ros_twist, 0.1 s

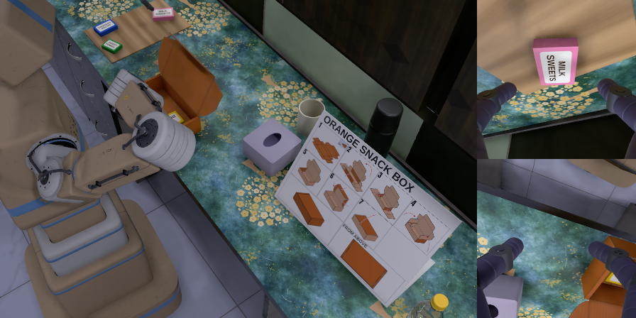R 290 -208 960, 13 5 -99, -37 93 -1, 63, tips 0 -40 146, 0 39 147. L 570 533 888, 43 -19 -88, 39 92 -1, 78, tips 0 48 146, 0 -47 147. Base. Camera 49 -988 2006, 30 52 -80, 86 -51 0

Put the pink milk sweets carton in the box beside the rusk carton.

right_twist: {linear: {x: -0.002, y: -0.003, z: 0.000}, angular: {x: 0.00, y: 0.00, z: 0.00}}
right_gripper: {position: 0.063}
right_thumb: {thumb_x: 0.000, thumb_y: 0.000, thumb_z: 0.000}
right_index: {index_x: 0.000, index_y: 0.000, index_z: 0.000}
left_twist: {linear: {x: 0.000, y: 0.000, z: 0.000}, angular: {x: 0.00, y: 0.00, z: 0.00}}
left_gripper: {position: 0.079}
left_thumb: {thumb_x: 0.000, thumb_y: 0.000, thumb_z: 0.000}
left_index: {index_x: 0.000, index_y: 0.000, index_z: 0.000}
cmd_vel: {linear: {x: 0.000, y: 0.000}, angular: {z: 0.00}}
